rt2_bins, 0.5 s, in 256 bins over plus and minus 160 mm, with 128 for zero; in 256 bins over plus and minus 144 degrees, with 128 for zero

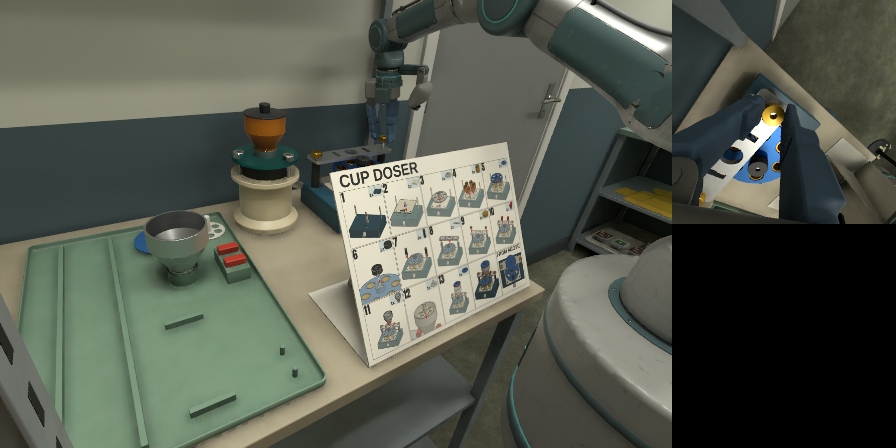R 755 -128 175, -8 -12 -99, -91 -41 12, 26. Base. Camera -3 557 483, 70 -50 -50, -54 -84 8

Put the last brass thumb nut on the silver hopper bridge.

0 127 127 121 128 128 128 255 128 128 128
